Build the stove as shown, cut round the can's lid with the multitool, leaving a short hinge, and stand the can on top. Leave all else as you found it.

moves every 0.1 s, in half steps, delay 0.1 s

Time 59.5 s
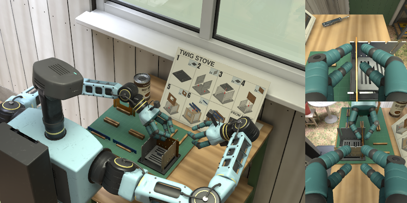C540 R549795565432558546556500583015t519485631i519516631m481516631r481484631e548781475 L525818588569555453444500417014t519515631i519485631m481485631r481515631e412793629

L495486502
L490464506
L475448523e479474513
L457446547e461474519
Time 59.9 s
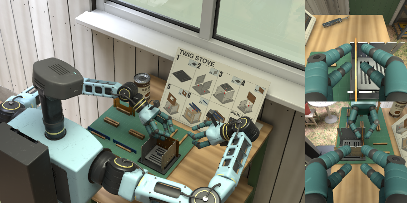C540 R549796565432557546556500583015t519485631i519516631m481516631r481484631e548781475 L524814590569555453444501417014t519516631i519485631m481485631r481515631e411792630

L439460576499500502500
L427476596
L419488610498500503500
L416494616498500503500
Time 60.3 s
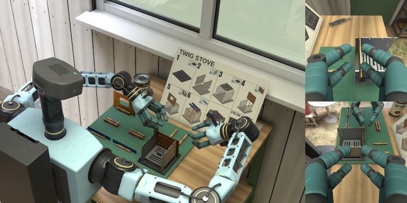C540 R549795565432557546556500583015t519485631i519516631m481516631r481484631e548780475 L514809603569555453444500417014t519516631i519485631m481485631r481515631e400790634

L412496618498500503500
L412498618498500503500
L413498621
L413498621498500503500
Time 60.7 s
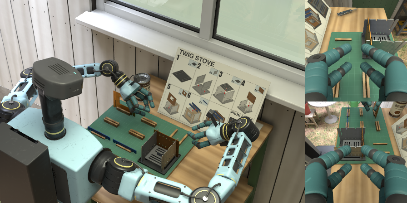C540 R549795565432557546556500583015t519485631i519516631m481516631r481484631e548780475 L502808619569556453444498417015t519516631i519485631m481485631r481515631e389791635

L413498621500500504500
L414498619
L418504612500500504500
L427516604e481490501
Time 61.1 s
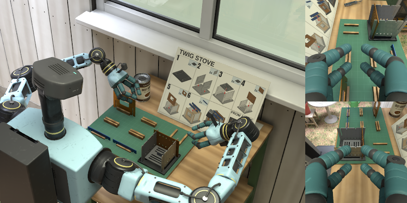C540 R549795565432558546556500583015t519485631i519516631m481516631r481484631e548780475 L488808640568557453445497417015t519516631i519485631m481485631r481515631e381791635

L447532578e493498501
L474546542499500502500
L495550513
L504544498
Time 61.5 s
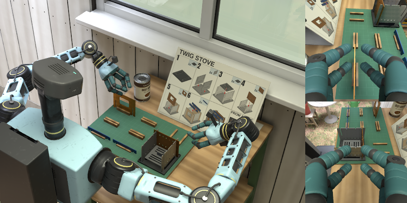C540 R549795565432558546556500583015t519485631i519516631m481516631r481484631e548780475 L482814649567557452445496417015t519516631i519485631m481485631r481515631e380792635

L505530496
hold
L499506497
hold
